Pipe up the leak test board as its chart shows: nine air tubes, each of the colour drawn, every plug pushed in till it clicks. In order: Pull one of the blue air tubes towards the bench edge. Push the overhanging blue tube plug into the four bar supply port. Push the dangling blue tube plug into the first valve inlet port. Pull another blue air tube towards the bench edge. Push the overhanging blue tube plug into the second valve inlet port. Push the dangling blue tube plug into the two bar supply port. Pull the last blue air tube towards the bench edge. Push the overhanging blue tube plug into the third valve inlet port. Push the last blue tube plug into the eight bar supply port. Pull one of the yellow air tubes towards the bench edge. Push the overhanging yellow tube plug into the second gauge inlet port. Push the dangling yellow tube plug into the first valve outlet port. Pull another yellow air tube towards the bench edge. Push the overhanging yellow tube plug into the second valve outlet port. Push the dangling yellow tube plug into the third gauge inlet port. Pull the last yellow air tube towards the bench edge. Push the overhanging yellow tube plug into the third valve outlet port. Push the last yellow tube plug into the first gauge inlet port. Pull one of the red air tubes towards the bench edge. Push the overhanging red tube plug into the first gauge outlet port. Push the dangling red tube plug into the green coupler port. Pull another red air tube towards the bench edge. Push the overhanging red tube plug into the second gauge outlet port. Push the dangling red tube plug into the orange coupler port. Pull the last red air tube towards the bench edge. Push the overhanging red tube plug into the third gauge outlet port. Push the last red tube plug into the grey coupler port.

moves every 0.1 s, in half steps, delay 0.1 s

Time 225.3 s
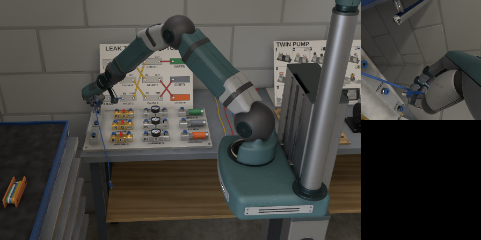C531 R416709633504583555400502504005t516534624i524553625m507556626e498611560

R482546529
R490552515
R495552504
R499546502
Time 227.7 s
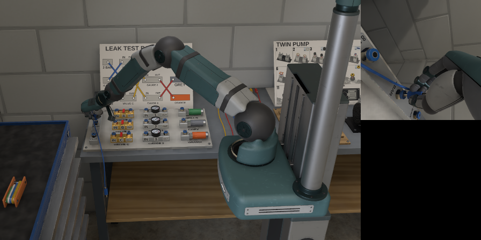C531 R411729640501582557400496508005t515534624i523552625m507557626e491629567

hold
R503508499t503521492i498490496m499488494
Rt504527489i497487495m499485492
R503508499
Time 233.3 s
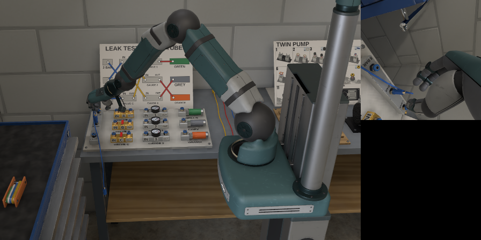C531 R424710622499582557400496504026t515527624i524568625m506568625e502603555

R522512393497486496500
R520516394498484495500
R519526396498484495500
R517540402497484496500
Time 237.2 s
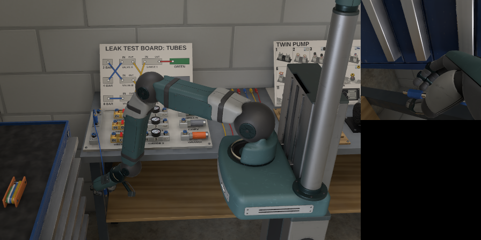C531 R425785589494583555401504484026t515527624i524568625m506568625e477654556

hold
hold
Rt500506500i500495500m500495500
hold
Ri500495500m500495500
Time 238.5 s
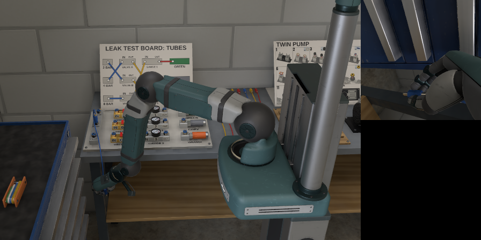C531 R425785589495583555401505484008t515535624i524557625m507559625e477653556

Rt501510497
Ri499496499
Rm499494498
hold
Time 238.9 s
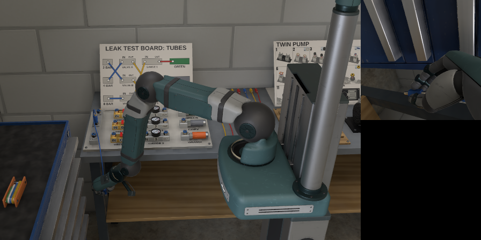C531 R425785589495583555401505484007t516536624i524557625m507559625e477653556

Rt500510497
Rm500493497
R500490496
R502472485500498500500t500510497
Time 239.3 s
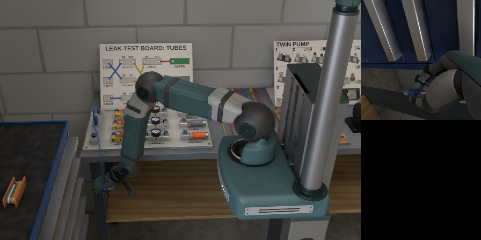C531 R425785589495583555401505484006t516537624i524556625m506559626e477653556

R502446476500496500500
R502426471500496500500
R502410476t500511496i499495498m500492496
R502400488497500501500t500512496
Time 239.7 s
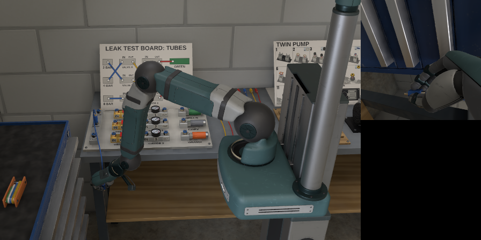C531 R425773584493583555402504481006t516537624i524557625m506559626e477643554

R504392497497504501500
R504388502495506502500
R504384505
R503384506497506501500
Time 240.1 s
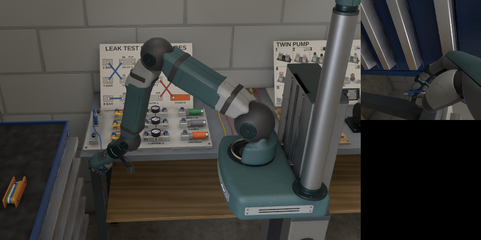C531 R426751583493585553401503483006t516537624i524556625m507559625e483624550

R504384509496506503500
R503386511496508503500
R504388523496508503500
R504394539495512502500
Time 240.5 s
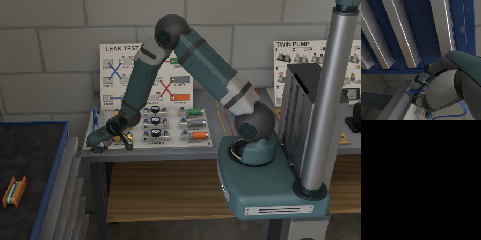C531 R427728584494586551401500487006t516537624i524556625m507559625e494605546

R505406562495516502500
R505422583496520503500
R505442599496520503500
R504462609496522503500
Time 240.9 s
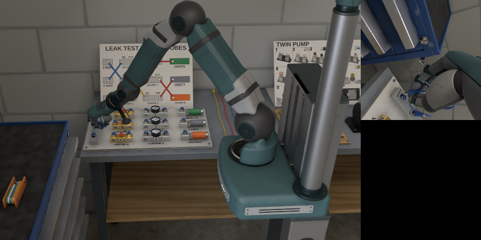C531 R428710597498587549400499499006t516537624i524556625m507559625e504595545

R504478617496522503500t499512496i499496499
R505490619499520502500
R506494618499520502500
R506496618498520504500
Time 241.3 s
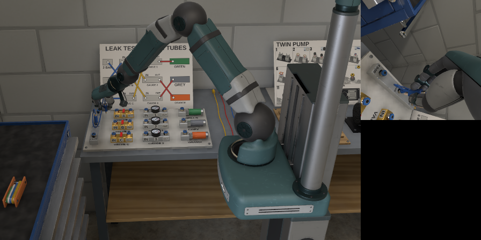C531 R428705623505588546401497516006t516537624i524556625m507559625e506600555

R506496618498518504500
R506496618499518502500
R504498612501516503500
R505500606500514504500
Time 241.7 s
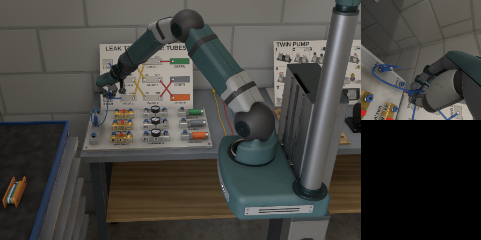C531 R429705644509589544404497527006t516537624i524556625m507559625e505607563

R504508591501512503500
R503518573501510503500
R503532552501506503500
R501546535501504503500
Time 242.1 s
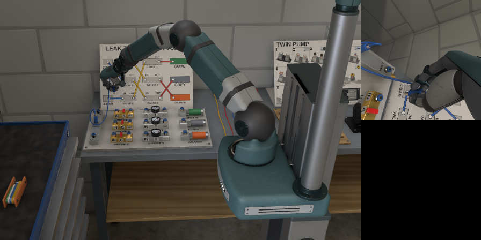C531 R430708662511590542407495536006t516537624i524556625m507559625e503620573

R502556522
R501562510500502500500
R500558500500500500500
R499554497
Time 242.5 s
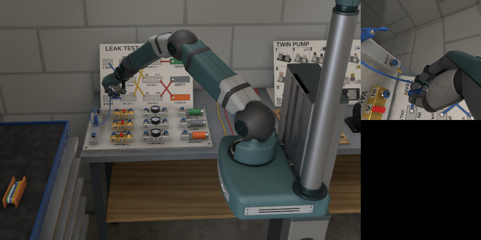C531 R430719665512590542407495537006t516537624i524556625m507559625e502627576

R498538499
R500518500t498511496
hold
hold
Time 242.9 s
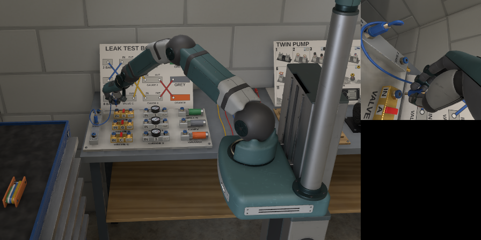C531 R430725665512590542407495537006t515537624i524556625m507559625e500631578

hold
R500504500496502500500
R500508500490504497500
R498510499488506498500
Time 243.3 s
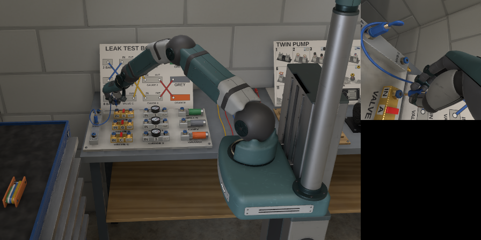C531 R430726665512591540408496538006t515537624i524556625m507559625e500632578

R497510501488506498500
R498510499
R499510502
R499506502500500500500
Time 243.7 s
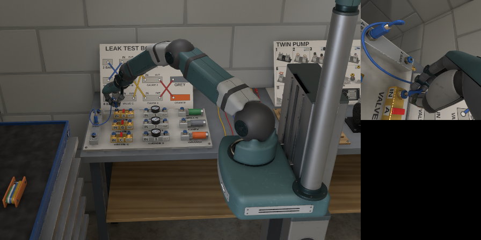C531 R430728665515593534409500541006t515537624i524556625m507559625e500635579

R500504504
R499504506
R498504508
R499504506
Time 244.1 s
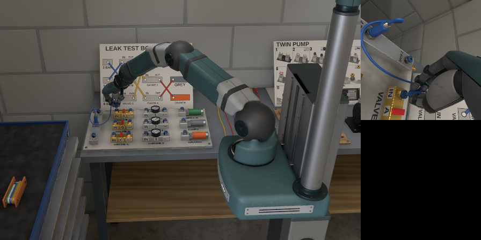C531 R430729666515593534409500541006t514536624i524555625m507559625e499637579

R499504502
R502506496
R503510495t501512496
hold
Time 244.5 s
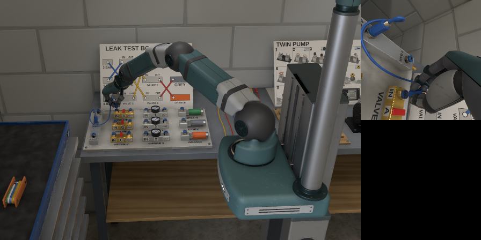C531 R430729666515593534409500541006t514536624i524555625m507559625e499638579

hold
R501506498
hold
Rt502515495i499496498m499491496
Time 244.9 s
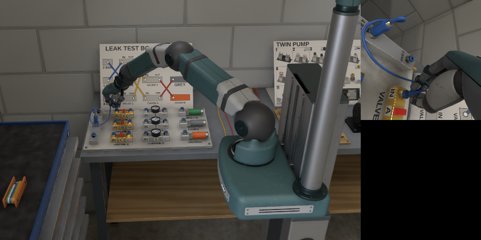C531 R430729665515593534409499541005t514537624i524555625m507559625e499637579

Rt503523491i498491496m499487494
R503508499t504526489i498490496m499485493
R503512499i498490496
R503514499
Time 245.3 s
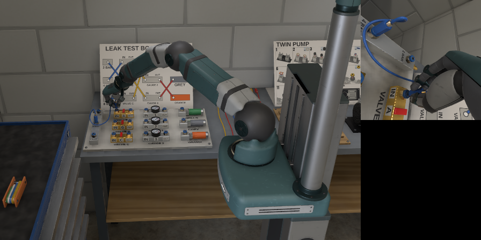C531 R430730665515593534409499541003t515538624i524555624m506559625e499637579

R502516501
R503518499m499485492
R503522499
R503524499
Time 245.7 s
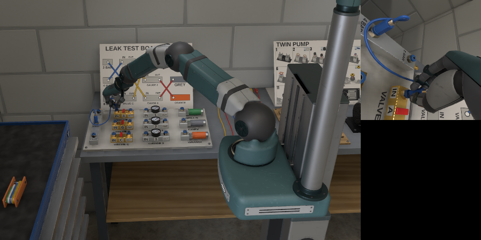C531 R430731665515593535409499541003t514539623i524555624m506558625e499638579

R504528500
R504530500
hold
R503522499t504525488m500487494
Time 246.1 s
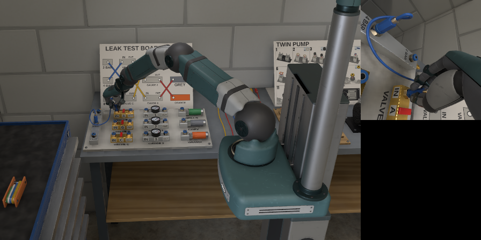C531 R430732665514593535409499541003t514539623i524555625m505558624e499639580

hold
hold
R499502502500500500500
hold
hold
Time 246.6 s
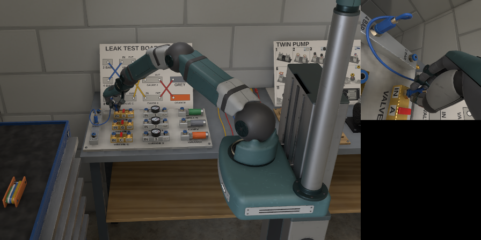C531 R430732665514593535409498541003t514539623i524554624m506558625e499638579

R499504502
R500500500
hold
hold
hold
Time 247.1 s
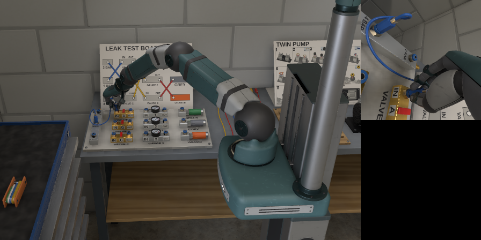C531 R430732665514593535409499541003t514539623i524555625m506559625e499638579

hold
Rt502513496i498495498m500492497
Rt500501500i500500501m500499500
Rt500498500i500502500m500502500
Rt500496500i500504500m500504500
Ri500505499m500504499
hold
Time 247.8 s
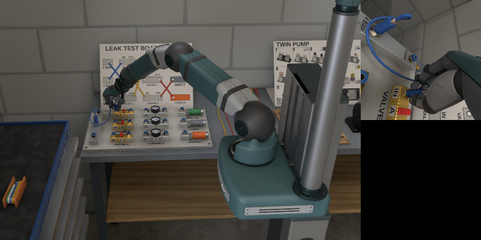C531 R430732665514593535409499541011t514535624i524558625m506563625e499638579

hold
Rt500498500i500502501m500499500
Rt501498500i500502501
Rt501497501
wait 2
R499496497498500499500t500495500i500505500m500505500
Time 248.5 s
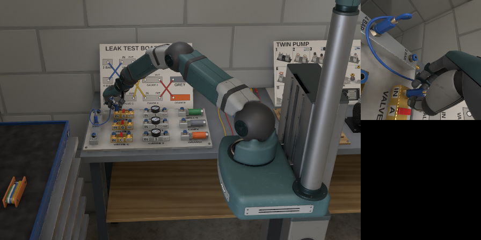C531 R430732665514593535409499541016t515531624i524562625m506563625e499638579

R498488492
R497472489500498500500
R496456486
R495444488502498501500
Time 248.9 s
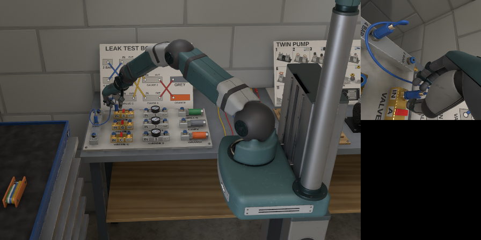C531 R430728664514593535409499540025t515527624i524567625m506567625e499635579

R494438485500498500500
R499426481498498499500
R508414477493500496500
R533420470483506493500
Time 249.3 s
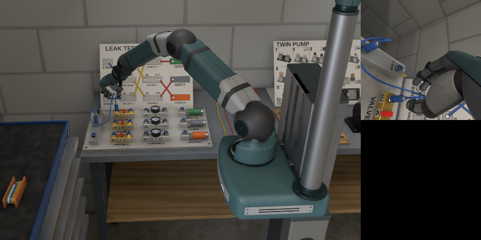C531 R430712659514593534408500539026t515527624i524567625m506568625e502622574

R554438464475512488500
R570460464469516485500
R574474465468518483500
R575482468468518483500
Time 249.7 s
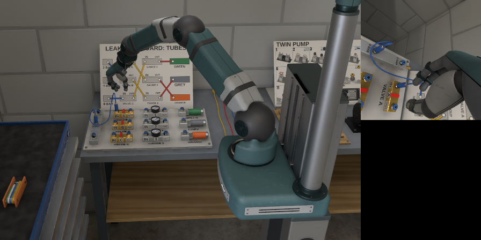C531 R443702651525596514413516547026t515526624i524567625m506568625e507612571

R575482468470518484500
R575484468470520484500
R575484468470520484500
R574484470470520484500
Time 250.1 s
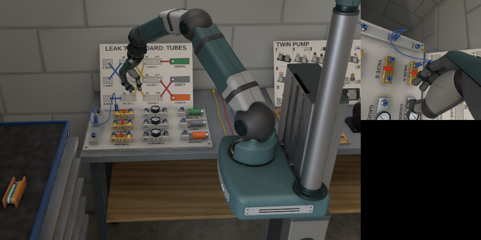C531 R456699645535594494421533552026t515526624i524567625m506568625e511608570

R574486470470520484500
R572486469470522484500
R568488471473520483500
R556490476478516486500
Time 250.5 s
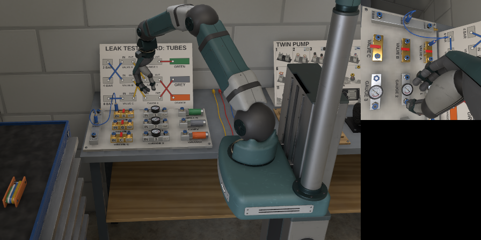C531 R471696637542586471434551554026t515526624i524567625m506568625e515605570

R541492484482512490500
R521496491
hold
hold
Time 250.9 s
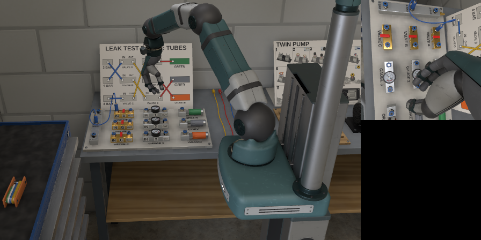C531 R478694634545580460440560553026t515526624i524567625m506568625e518604571

hold
R502500501500502500500 B497500500
B490500500
R502500501500500500500 B479500500
B468500500
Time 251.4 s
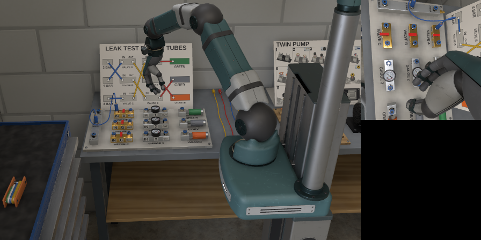C531 R480694634545580460441560554026t515526624i524567625m506568625e519604571

B457500500
R503498499 B448500500
B440500500
B435500500
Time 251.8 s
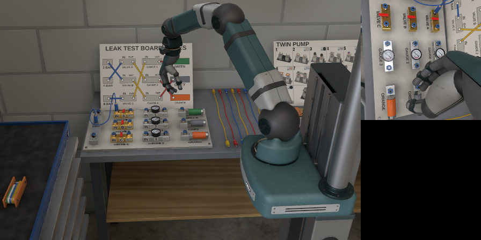C531 R498694635545580460441560553026t515526624i524567625m506568625e536605572

B431500500
B429500501
B428500501
B431500500
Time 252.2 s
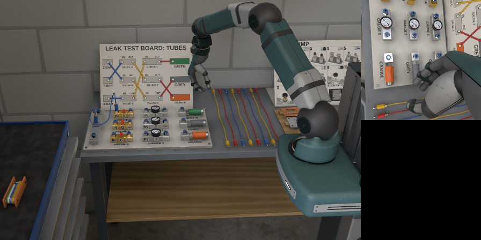C531 R527694637545580460441560553026t515526624i524567625m506568625e563605574

B435500500
B441500500
B448500500
B457500500
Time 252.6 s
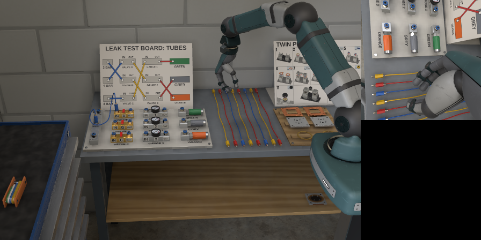C531 R553694639545580460441560553026t515526624i524567625m506568625e590604576

B468500500
B479500500
B490500500
hold
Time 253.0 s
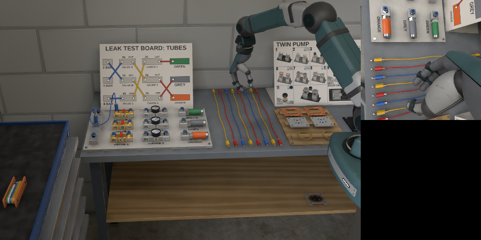C531 R565694639545580460441560553026t515526624i524567625m506568625e604604577

hold
hold
hold
R500522500
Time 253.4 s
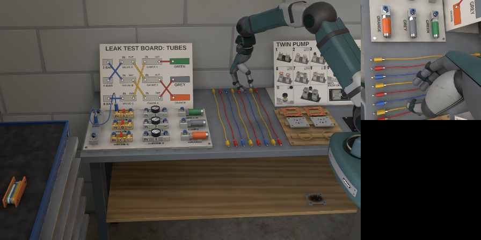C531 R565694639545580460441560553026t515526624i524567625m506568625e605605577

R501548498
R501580498
R501600498
R499612497
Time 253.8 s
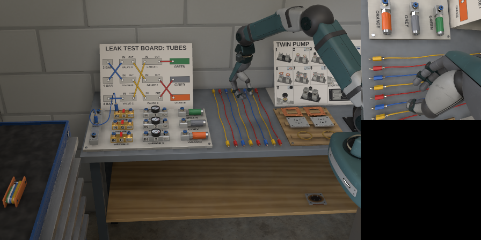C531 R565708639545580460441560553026t515526624i524567625m506568625e603610580

R500614496
R502612496
R502606496
R501584498
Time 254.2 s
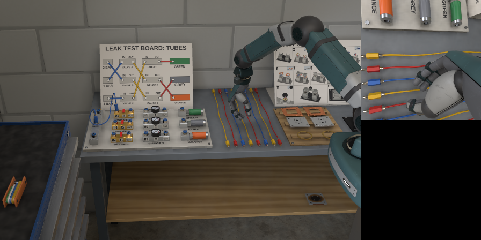C531 R565729639545580459441561553026t515526624i524567625m506568625e600618585

R501562498
R500542500
R499532497
R499518486
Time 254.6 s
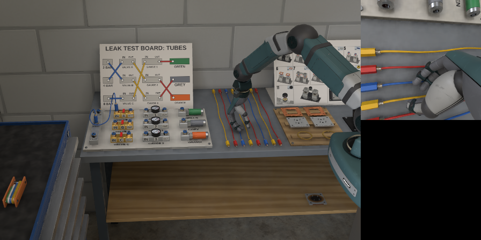C531 R565742638545580460441560553026t515526624i524567625m506567625e598627588

R501506469
R504504447i500501500m501501501
R505504437
R504504431m501502501
